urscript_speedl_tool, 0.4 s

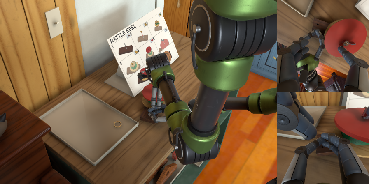R 61 901 871, -86 35 38, 40 -1 92, 0, tips 0 -4 144, 12 4 146, -12 4 144. L 85 831 894, 0 100 0, 17 0 99, 78, tips 0 50 145, 12 -45 147, -12 -46 147. Base. Camera 941, 0 67 75, 100 0 0

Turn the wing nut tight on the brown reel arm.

speedl(in_tool([0.000, 0.000, 0.000, 0.00, 0.00, 0.00]), a=5) # right
rq_move(255) # right
set_thumb([0.000, 0.000, 0.000]) # right
set_index([0.000, 0.000, 0.000]) # right
set_middle([0.000, 0.000, 0.000]) # right
speedl(in_tool([0.057, 0.042, 0.000, 0.00, 0.00, 0.00]), a=5) # left
rq_move(107) # left
set_thumb([0.000, -0.004, -0.001]) # left
set_index([0.000, 0.000, 0.000]) # left
set_middle([0.000, 0.000, 0.000]) # left
set_base([0.000, 0.000, 0.000])
